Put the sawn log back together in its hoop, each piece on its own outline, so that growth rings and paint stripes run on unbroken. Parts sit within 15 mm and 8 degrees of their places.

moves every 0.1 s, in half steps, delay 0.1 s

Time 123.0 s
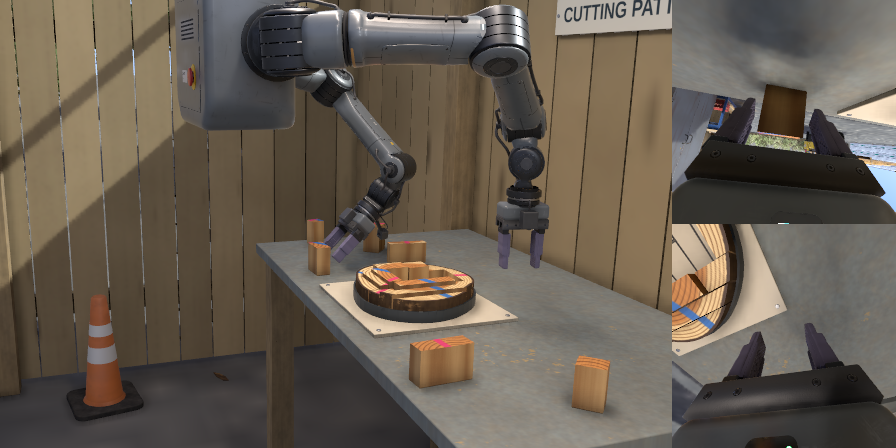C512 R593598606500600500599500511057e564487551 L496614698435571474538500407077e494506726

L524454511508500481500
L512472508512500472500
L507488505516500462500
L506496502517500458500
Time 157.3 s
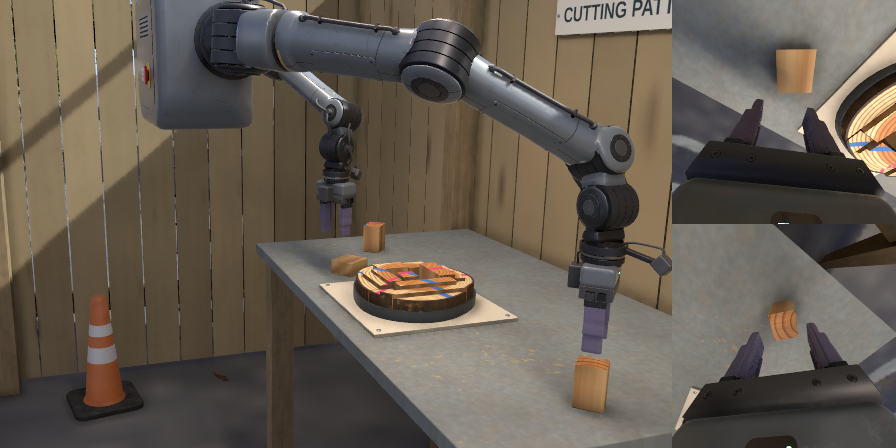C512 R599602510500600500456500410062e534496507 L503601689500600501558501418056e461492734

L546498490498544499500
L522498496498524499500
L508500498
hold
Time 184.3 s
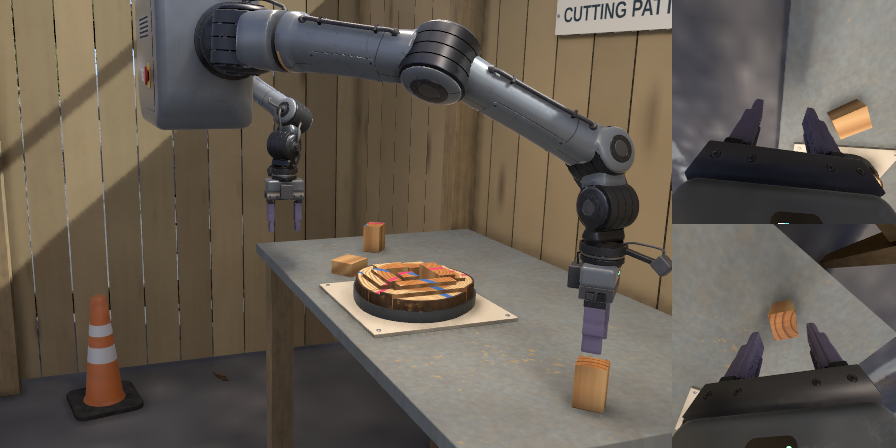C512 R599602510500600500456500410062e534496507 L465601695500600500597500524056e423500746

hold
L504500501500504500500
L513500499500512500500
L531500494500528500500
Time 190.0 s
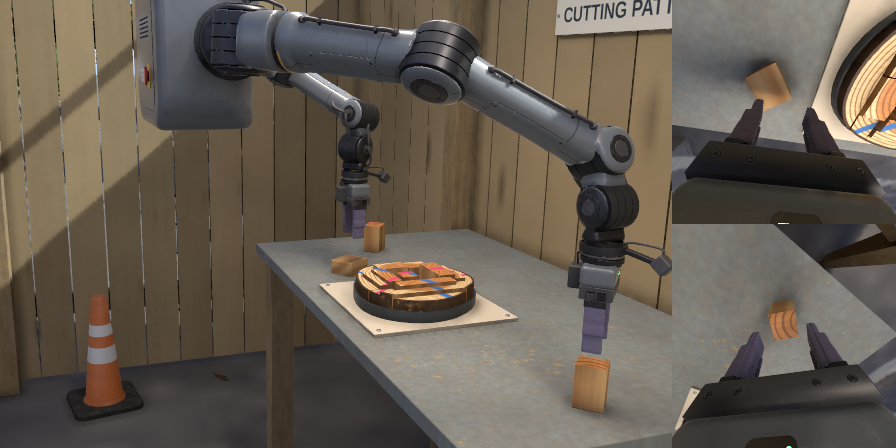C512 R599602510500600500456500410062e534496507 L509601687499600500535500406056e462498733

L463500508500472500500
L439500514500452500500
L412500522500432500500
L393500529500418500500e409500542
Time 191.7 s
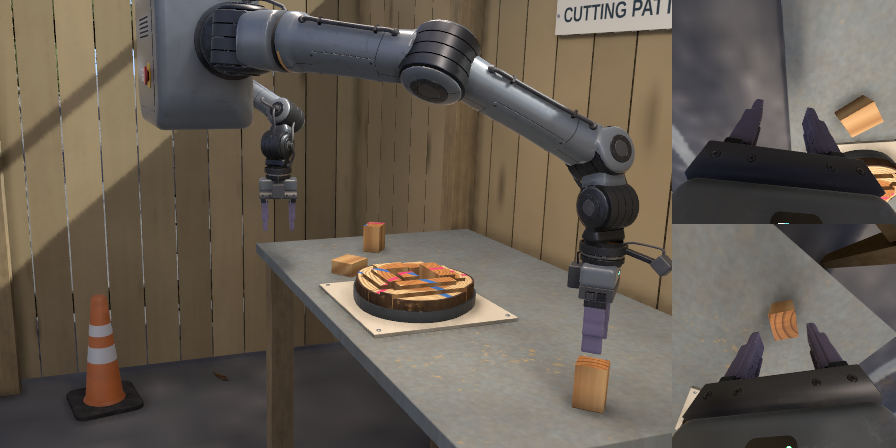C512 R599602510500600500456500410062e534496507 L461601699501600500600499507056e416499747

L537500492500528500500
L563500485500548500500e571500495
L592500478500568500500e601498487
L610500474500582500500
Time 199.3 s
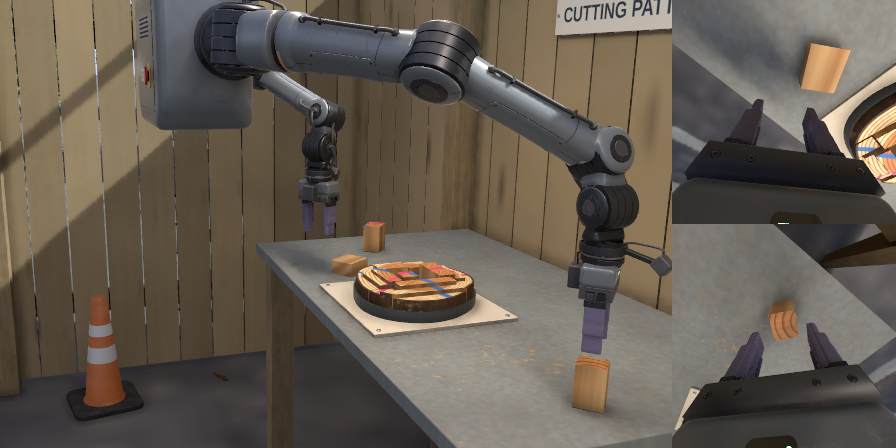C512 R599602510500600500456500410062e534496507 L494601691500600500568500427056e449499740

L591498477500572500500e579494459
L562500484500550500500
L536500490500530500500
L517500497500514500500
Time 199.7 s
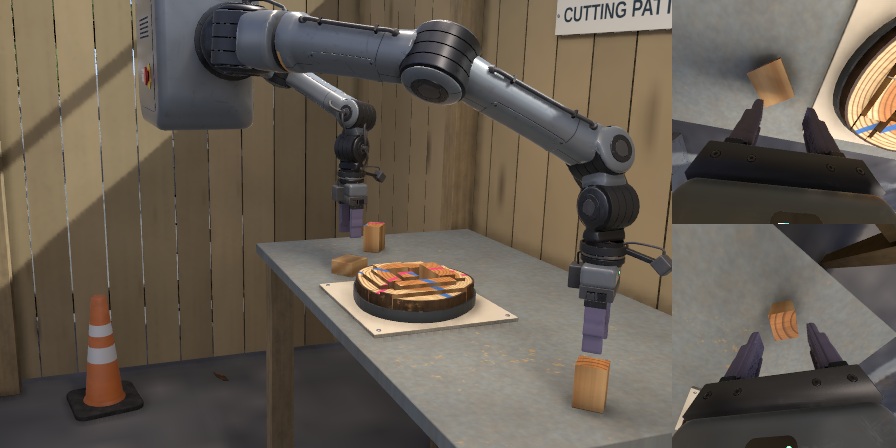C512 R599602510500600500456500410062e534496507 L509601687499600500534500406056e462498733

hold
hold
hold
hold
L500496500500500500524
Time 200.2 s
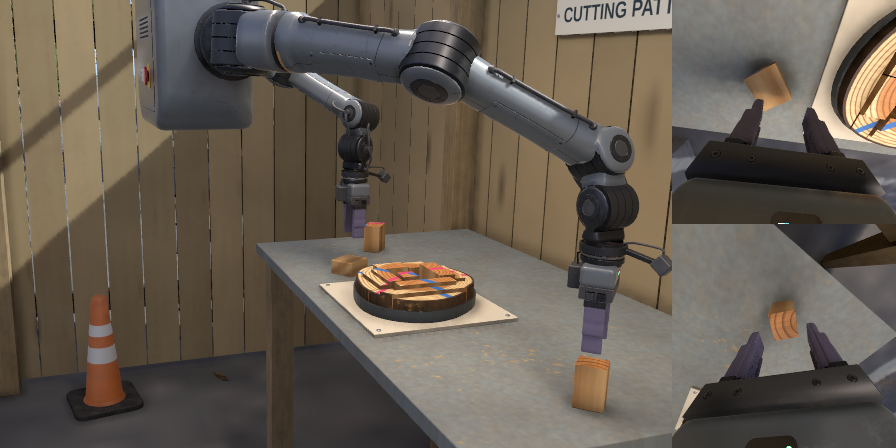C512 R599602510500600500456500410062e534496507 L509601687500600500532500405056e463498732

L499490502497498501500
L499480504493494503500
L502474508490490508500
L503480514482480516500
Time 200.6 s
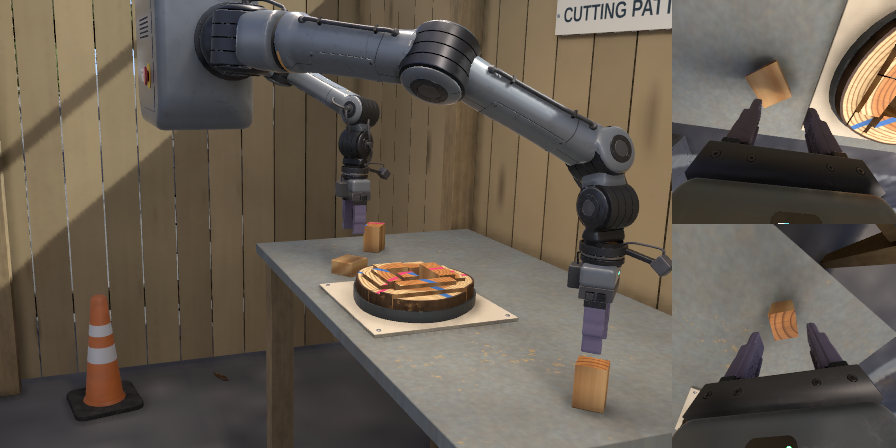C512 R599602510500600500456500410062e534496507 L509597688497600495536497407074e461497734

L504490519473470525500
L502496526469466532500
L505496525469466535500
L503496524471466536500e536496479
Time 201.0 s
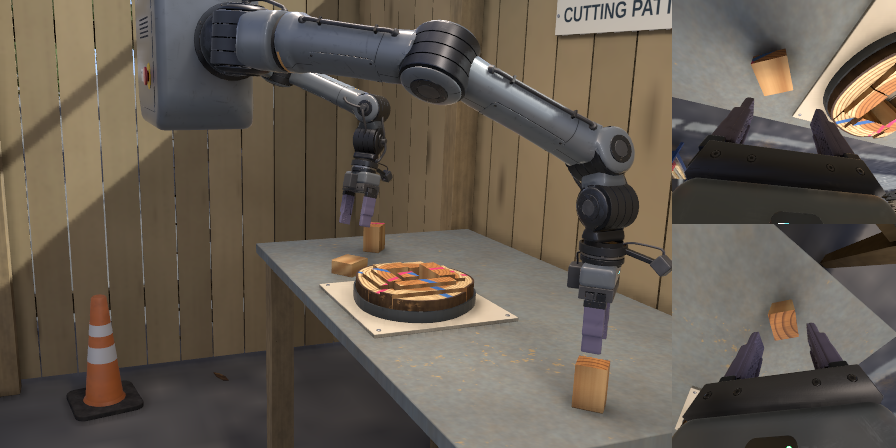C512 R599602510500600500456500410062e534496507 L510596693481595474557489418080e460498734

L503498524473468540500e553484461
L504496527475470541500e569492445
L504502522478474539500e576512428
L506528516484480528500e569534424
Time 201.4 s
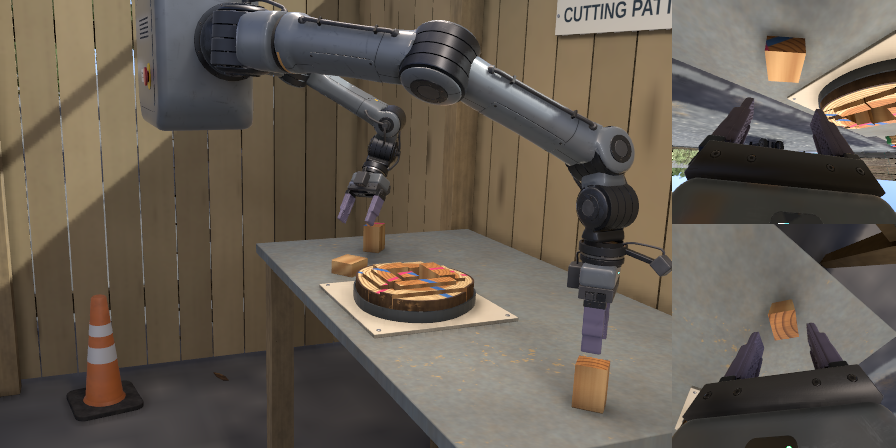C512 R599602511500600500456500410062e534496507 L511596699463576447579496438080e475498722

L505556511490488518500
L501566506
L501562498
L499542502
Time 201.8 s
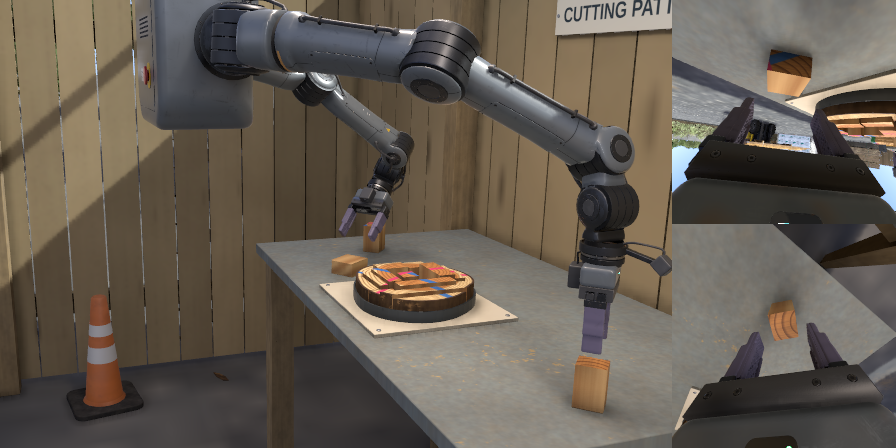C512 R599602510500600500456500410062e534496507 L511607700460571442582500442080e483508710

L499522502
L502510501
hold
hold
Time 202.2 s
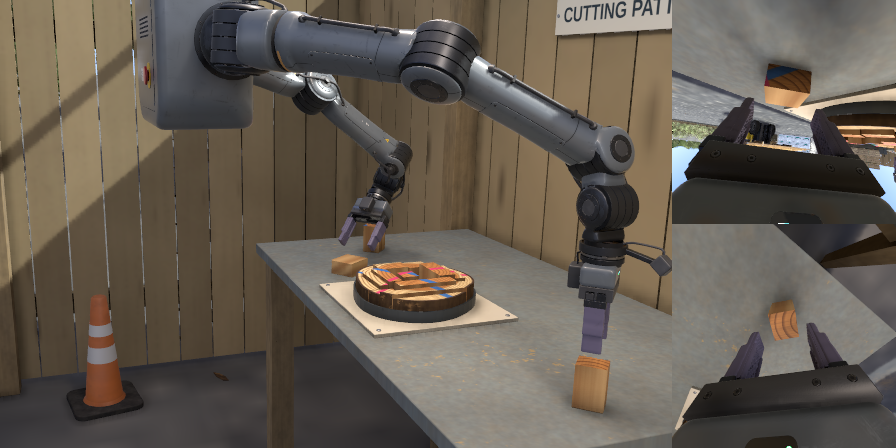C512 R599602510500600500456500410062e534496507 L511612700460571442582500442080e483513706

hold
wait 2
L497502498
L495508494
L492514490
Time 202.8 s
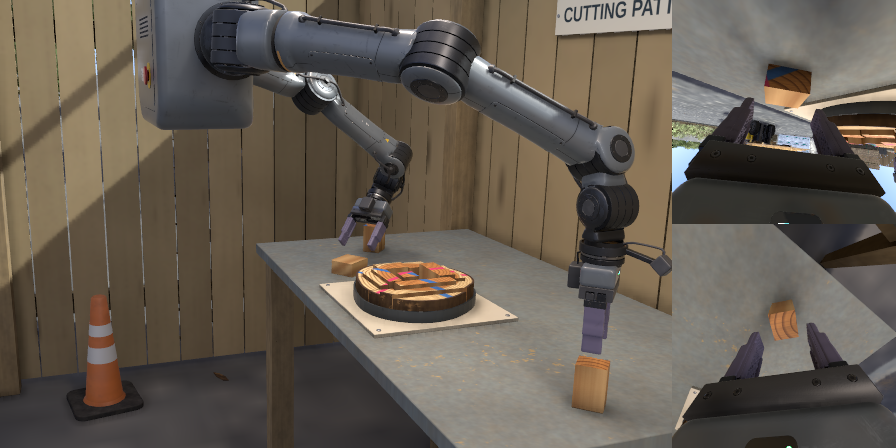C512 R599602510500600500456500410062e534496507 L511612700460571442582500443080e483513707

L488520482
L486526478
L486528478
L486526481
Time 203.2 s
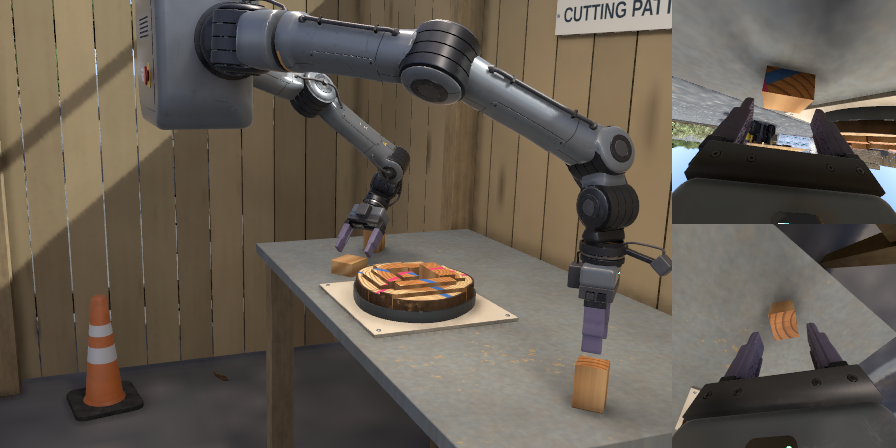C512 R599602510500600500456500410062e534496507 L508617696460571442582500443080e481516707

L487520484
L492514487
L496510492
L498506496
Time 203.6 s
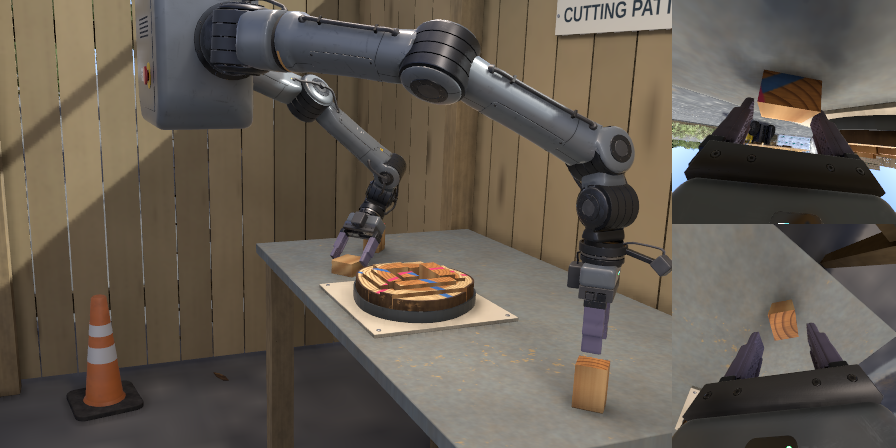C512 R599602510500600500456500410062e534496507 L506621693460571442582500443080e480518708

L498502499
hold
hold
L500500500500500500477
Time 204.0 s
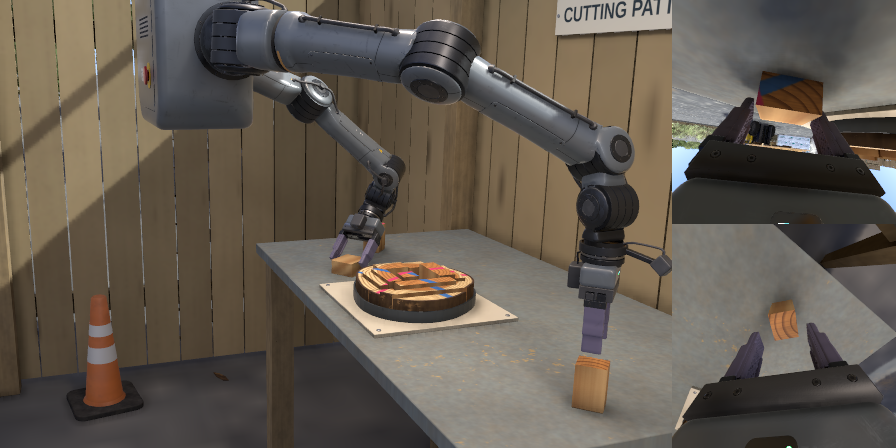C512 R599602510500600500456500410062e534496507 L506621692460571442582500443080e480518708

hold
hold
hold
hold
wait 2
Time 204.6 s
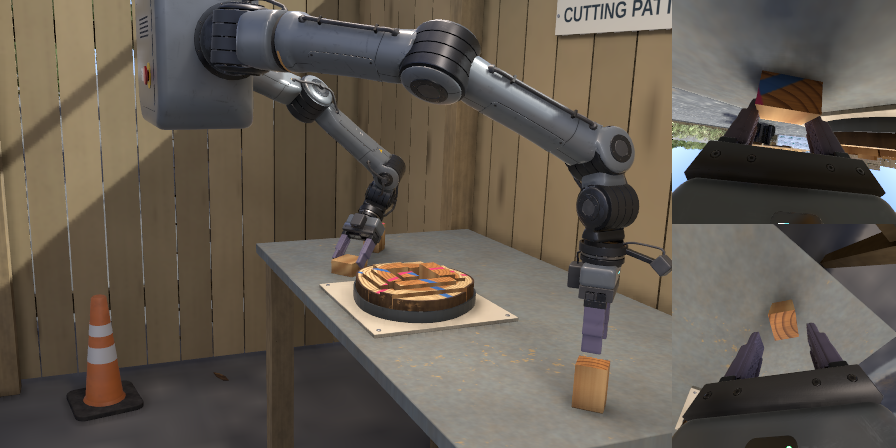C512 R599602510500600500456500410062e534496507 L506621693460571442582500443064e480518708

hold
L500500500500500500492
L500496500
L501488498
L500468500
L500450500
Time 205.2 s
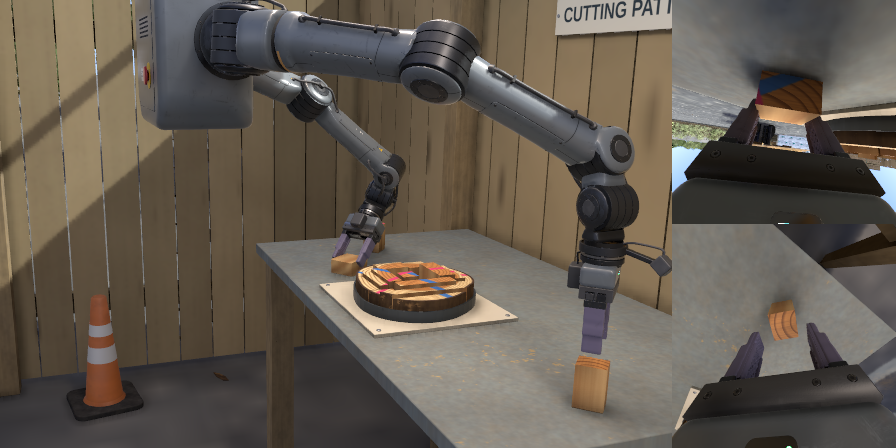C512 R599602510500600500456500410062e534496507 L506619692460571442582500443064e479516711

L501440503502502494500
L500444500506504485500
L501466503512506472500
L502492501515510460500
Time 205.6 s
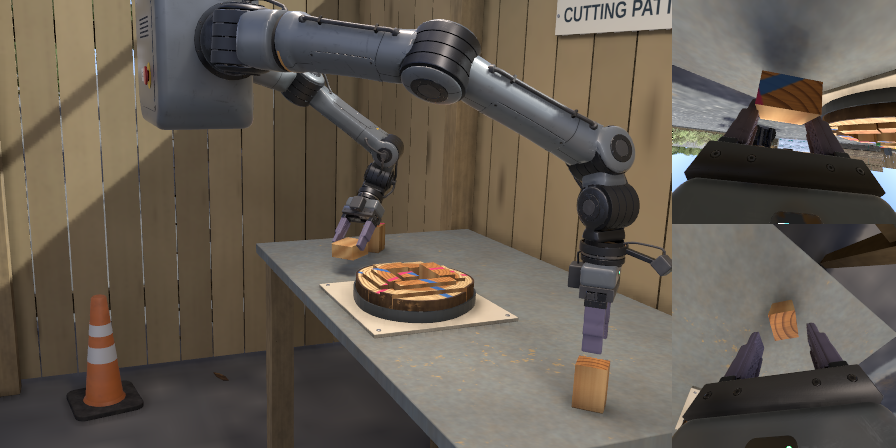C512 R599602511500600500456500410062e534496507 L506608693465577446580495441064e469506726

L506502499520512453500
L506502499523512453500
L504502501524514454500
L504504501523514455500
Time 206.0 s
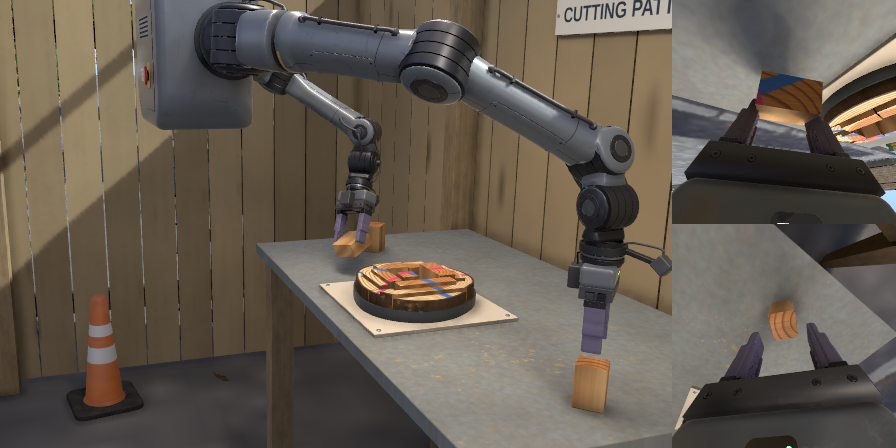C512 R599602510500600500456500410062e534496507 L507608693490592462570479431064e452502738

L506502502525514456500
L503500502528514456500
L503500502529516457500
L503500502532516461500
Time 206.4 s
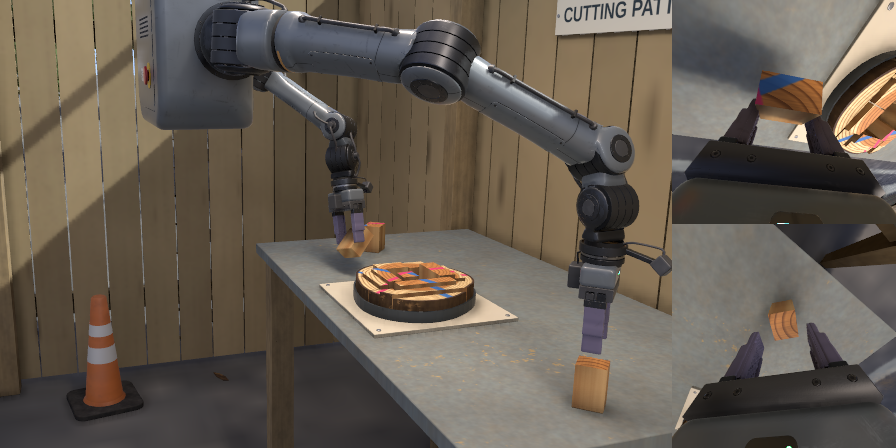C512 R599602510500600500456500410062e534496507 L508608693519596481553473419064e441501742

L506498502532514461500
L506496502533514459500
L503496502536514462500e473518504
L503496502535512463500
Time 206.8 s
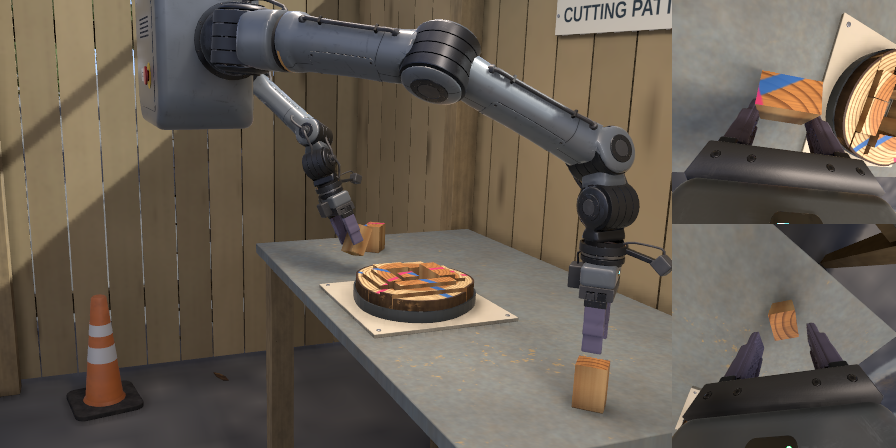C512 R599602510500600500456500410062e534496507 L509607693546589501536482408064e435504744

L503500502533510467500e476538496
L501508503529508471500e482550490
L499520504522506481500e493552485
L499534504512504489500e500550483
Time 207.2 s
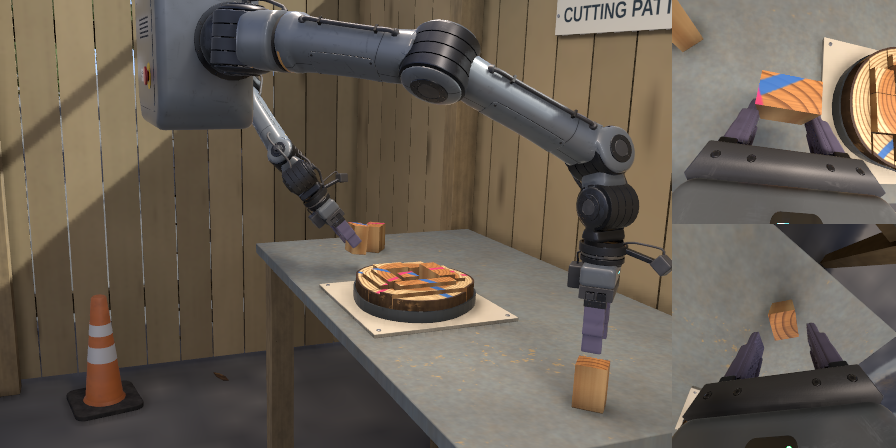C512 R599602510500600500456500410062e534496507 L509608693564575515527495404064e431511743

L502532501506502495500e497540486
L501520498502500497500e497526491
Le498512496
L502502501
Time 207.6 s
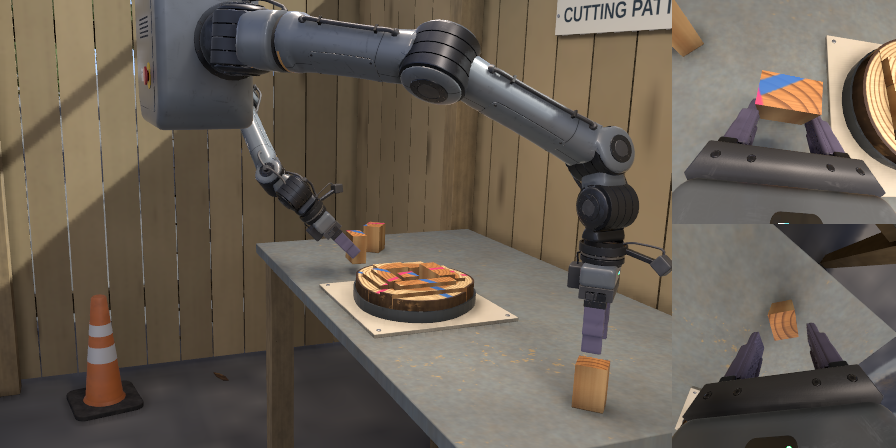C512 R599602510500600500456500410062e534496507 L509614694568571518526500403064e431520740

hold
hold
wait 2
L500502500
L500506500
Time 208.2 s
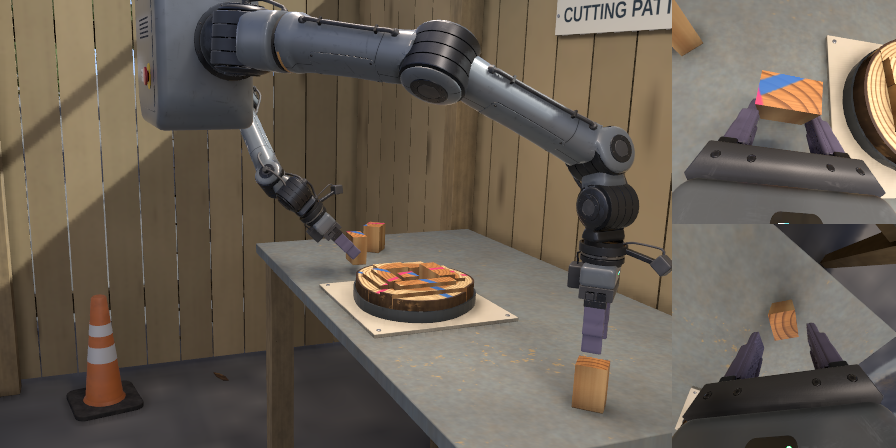C512 R599602510500600500456500410062e534496507 L509614694568571518526500403064e431520740

L499510497
L501514498
L500518500
L500520500
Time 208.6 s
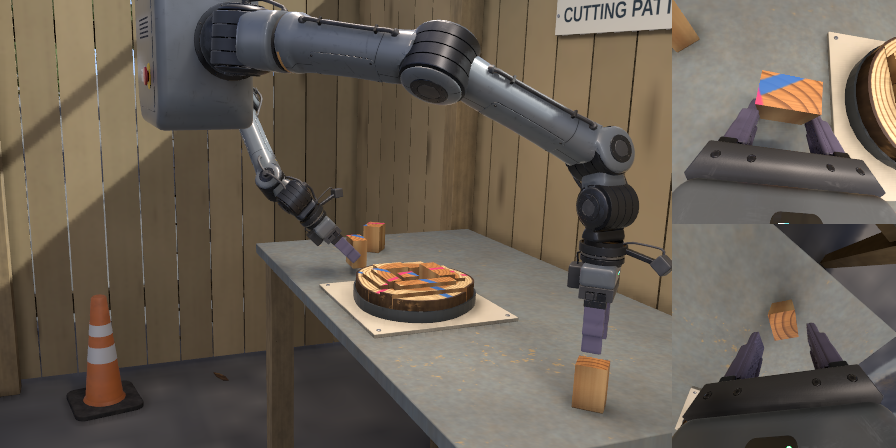C512 R599602510500600500456500410062e534496507 L509617694568571518526500403064e432521739

L500520500
L500516500
L499512502
L499506502
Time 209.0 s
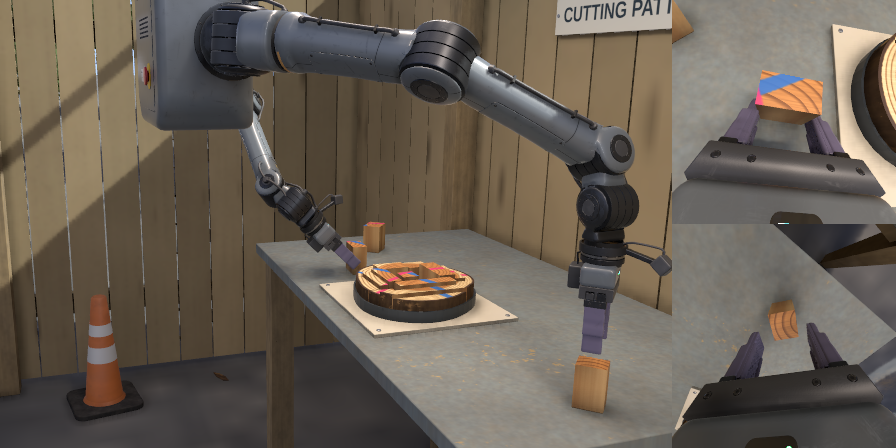C512 R599602510500600500456500410062e534496507 L509621694568571518526500403064e433524738

L500502500
hold
hold
hold
L500502500500500500513
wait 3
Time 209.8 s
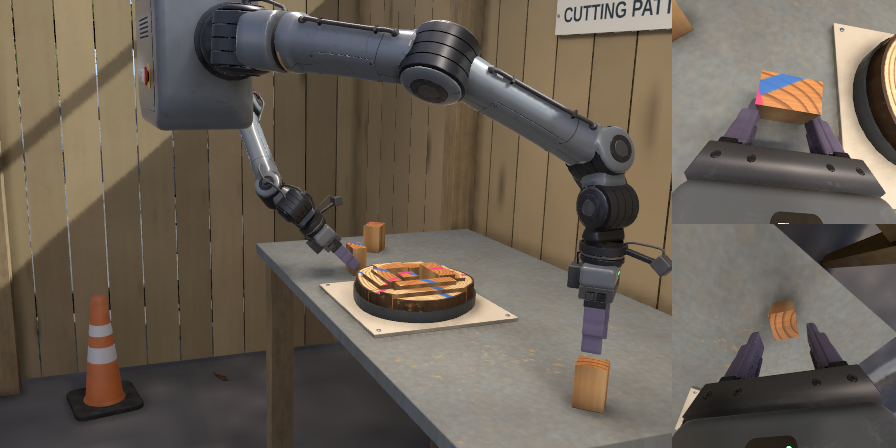C512 R599602510500600500456500410062e534496507 L509621694568571518526500403066e433524738

hold
hold
L498498499
L496494499
L486486495
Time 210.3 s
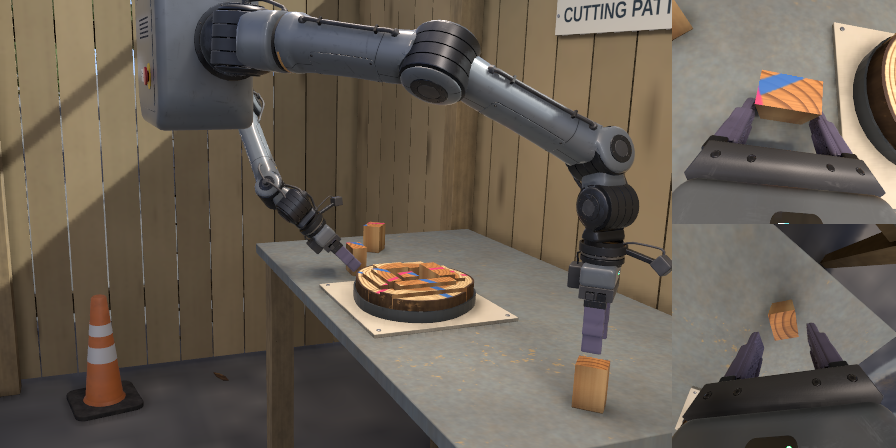C512 R599602510500600500456500410062e534496507 L509621694568571518526500403077e432524738

L474472492
L462456491e458488512
L456440490e448482515
L464444490497500508500
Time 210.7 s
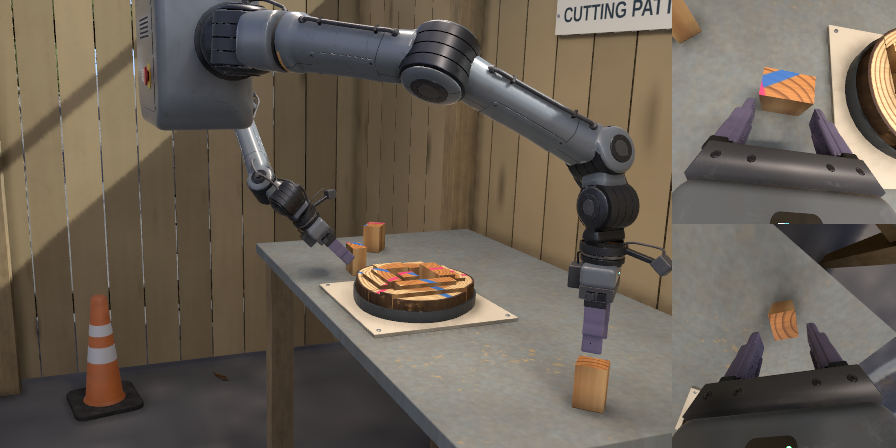C512 R599602510500600500456500410062e534496507 L504615692568571518526500403077e428522740

L481460492494500515500
L492472497494500520500
L492484497494500523500
L494494498495500525500
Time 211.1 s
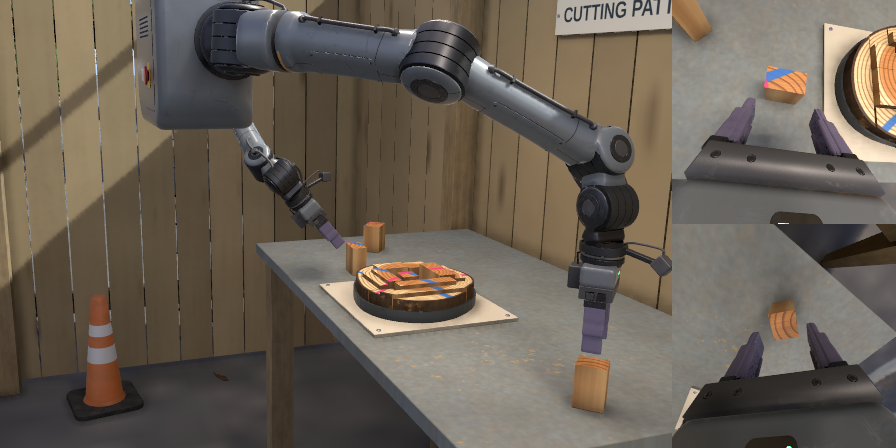C512 R599602510500600500456500410062e534496507 L498605690559579515526499403077e421513744

L497498501495500525500e539484503
L498498503492500526500e554478498
L496498502491500535500e574476495
L492498502490500544500
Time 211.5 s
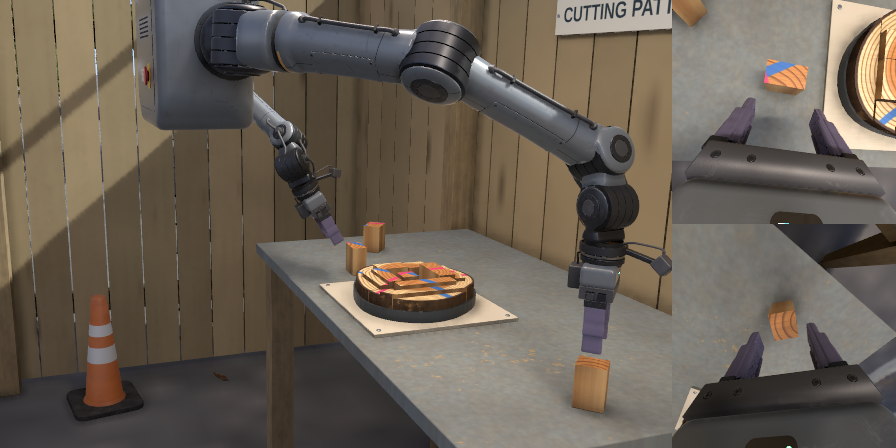C512 R599602510500600500456500410062e534496507 L497604690543590510525499403077e431508744

L493496500490498546500
L493494500491498545500
L493494500491500538500e560478483
L494494498491500530500
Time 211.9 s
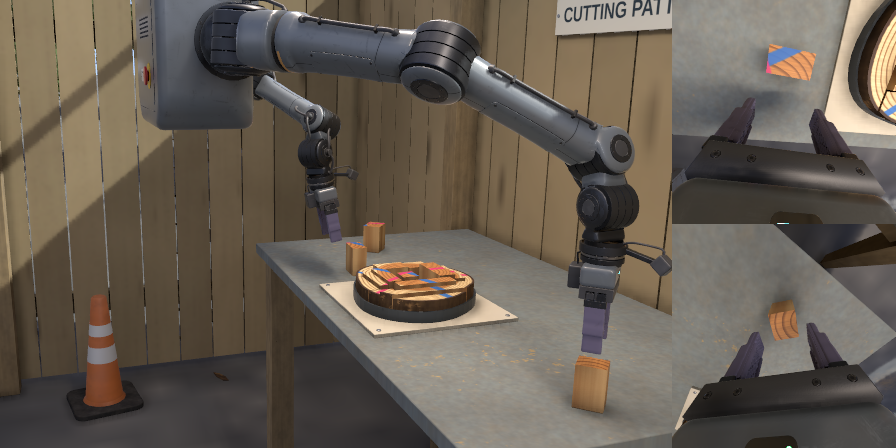C512 R599602510500600500456500410062e534496507 L496603690513599503526500403077e445505740

L497496501496500519500
L498498499499500509500
hold
L500500500499500502500
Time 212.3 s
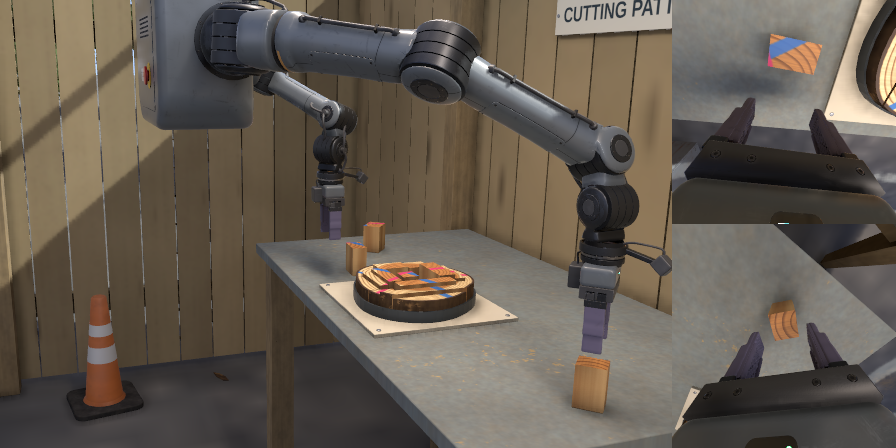C512 R599602510500600500456500410062e534496507 L495602690500600500526500403077e449504739

hold
L501500498
hold
hold
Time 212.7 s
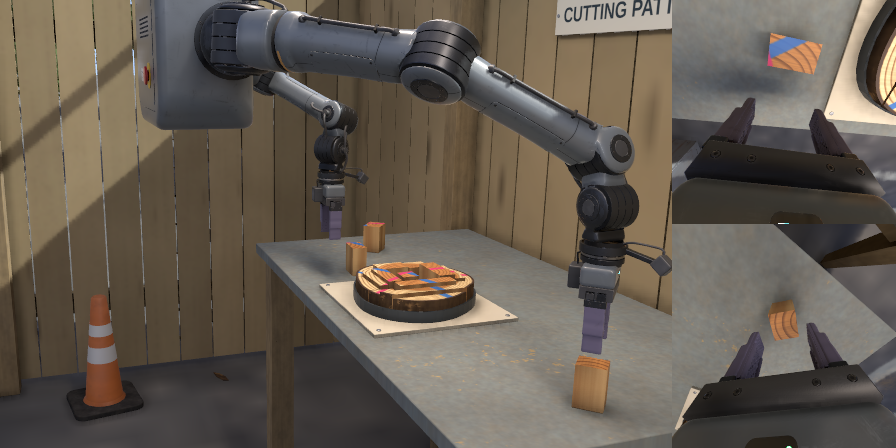C512 R599602510500600500456500410062e534496507 L495603690500600500526500403077e449504739

hold
L502496501500496500480
L504492501500488500500
L511494502500472500500
L518498505500454500500
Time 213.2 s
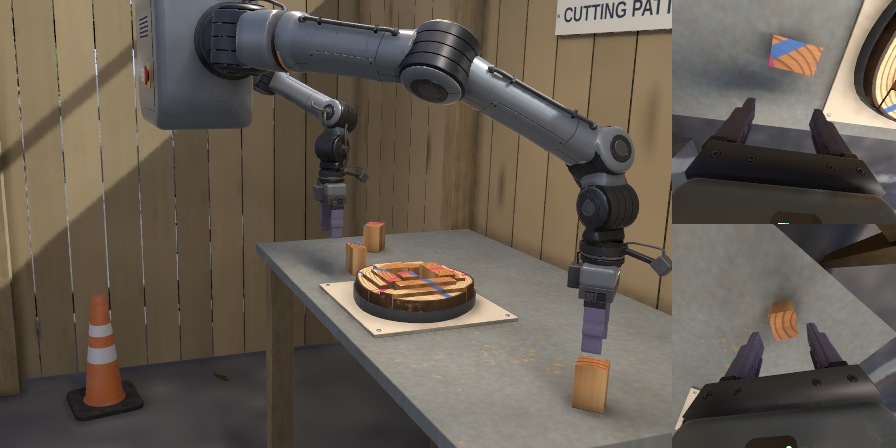C512 R599602510500600500456500410062e534496507 L496601690500600500536500407067e449504739

L526500508500432500500
L530500509500416500500
L532500510500410500500e516504491
L535500509500408500500
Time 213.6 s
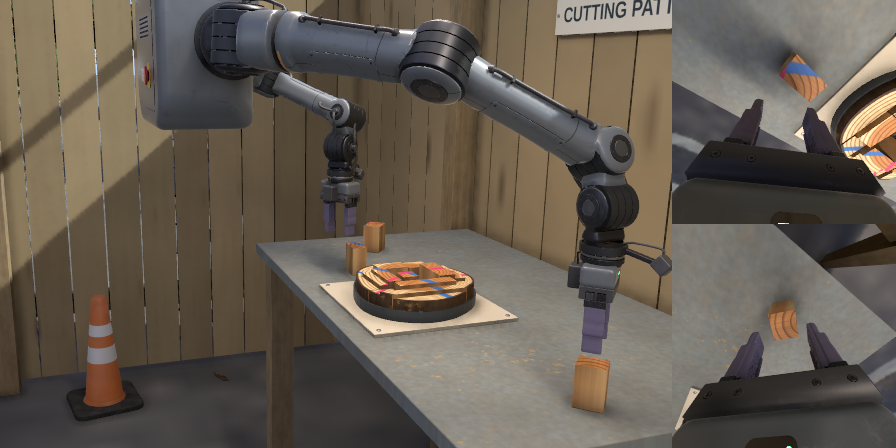C512 R599602510500600500456500410062e534496507 L502601692500600500582500443057e452505737

L535498509500408500500e521494490
L532500510502410501500e524490490
L529500508500422500500e518496491
L523500506500438500500e509506494
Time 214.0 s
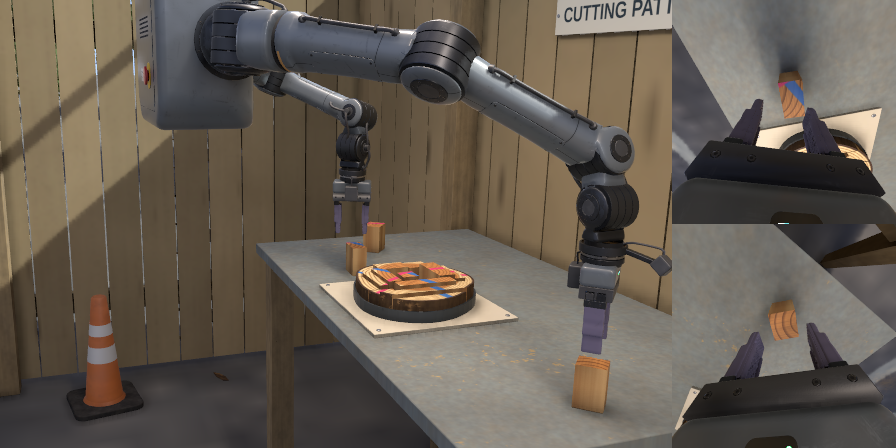C512 R599602510500600500456500410062e534496507 L510601694500600500600500506057e456504735

L514500505501460498500
L506500502500480500500
L502500501
hold
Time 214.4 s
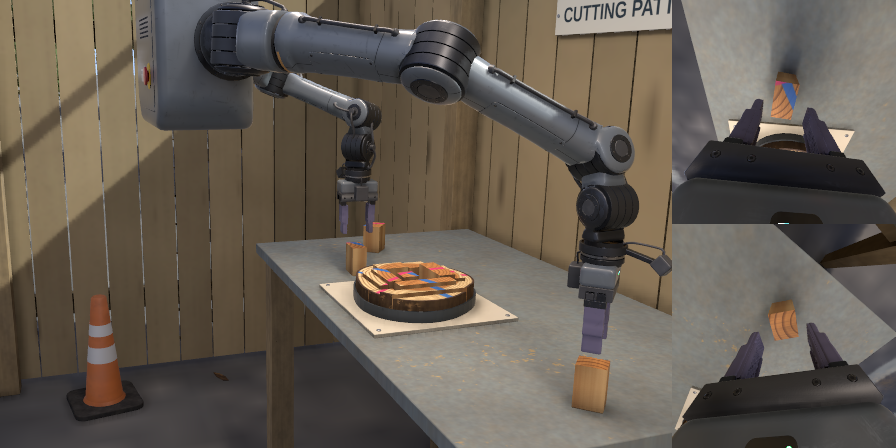C512 R599602510500600500456500410062e534496507 L512601695500600500597500526057e457506735

hold
L500510500500498500500
L500518500
L500526500501498498500
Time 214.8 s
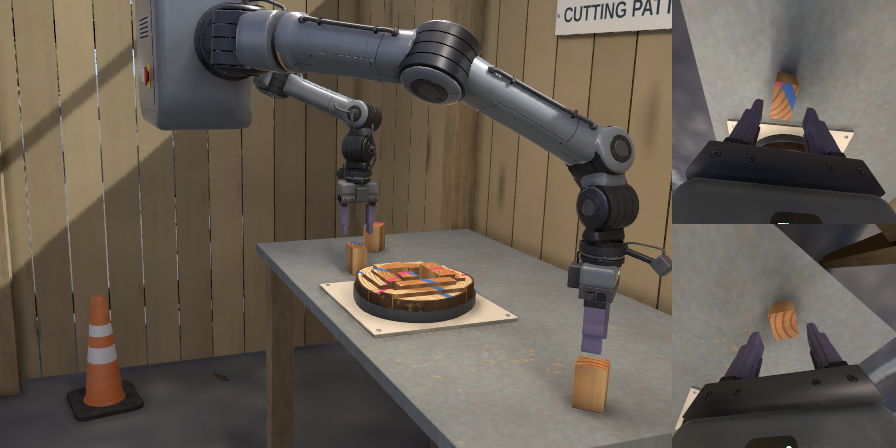C512 R599602510500600500456500410062e534496507 L512603695500600500596500527057e457507734

L500532500
L500532500
L500528500
L502518501
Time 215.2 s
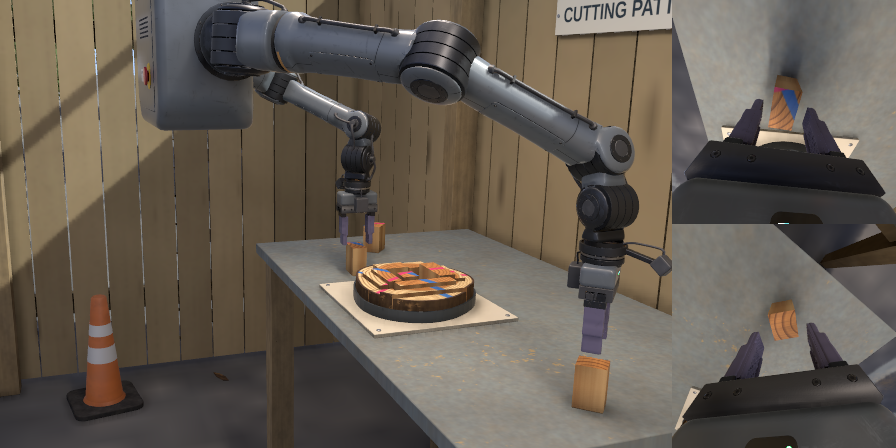C512 R599602510500600500456500410062e534496507 L512610695501600500596499527057e457510733

L500512500
hold
hold
hold
